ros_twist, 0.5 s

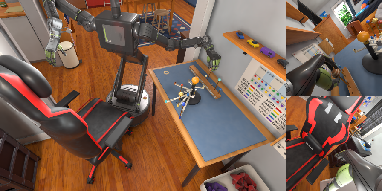R 379 -289 989, 0 0 -100, 100 0 0, 96, tips 15 -12 123, 21 106 124, 4 106 125, -13 107 122, -28 104 102. L 25 737 874, 35 22 -91, -77 -48 -41, 26, tips 15 -27 124, 24 -68 125, 6 -67 125, -10 -40 61, -21 -39 55. Base. Camera 1065 530 1604, -64 -21 -74, -30 95 -1

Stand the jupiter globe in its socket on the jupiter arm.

right_twist: {linear: {x: 0.000, y: -0.001, z: 0.000}, angular: {x: 0.00, y: 0.00, z: 0.00}}
right_gripper: {position: 0.096}
right_thumb: {thumb_x: 0.000, thumb_y: 0.000, thumb_z: 0.000}
right_index: {index_x: 0.000, index_y: 0.000, index_z: 0.000}
right_middle: {middle_x: 0.000, middle_y: 0.000, middle_z: 0.000}
right_ring: {ring_x: 0.000, ring_y: 0.000, ring_z: 0.000}
right_little: {little_x: 0.000, little_y: 0.000, little_z: 0.000}
left_twist: {linear: {x: 0.095, y: -0.164, z: 0.109}, angular: {x: 0.01, y: 0.00, z: -0.40}}
left_gripper: {position: 0.011}
left_thumb: {thumb_x: 0.000, thumb_y: 0.000, thumb_z: 0.000}
left_index: {index_x: 0.000, index_y: 0.000, index_z: 0.000}
left_middle: {middle_x: 0.000, middle_y: 0.000, middle_z: 0.000}
left_ring: {ring_x: 0.000, ring_y: -0.002, ring_z: -0.005}
left_little: {little_x: -0.002, little_y: -0.002, little_z: -0.005}
cmd_vel: {linear: {x: 0.000, y: 0.000}, angular: {z: 0.000}}
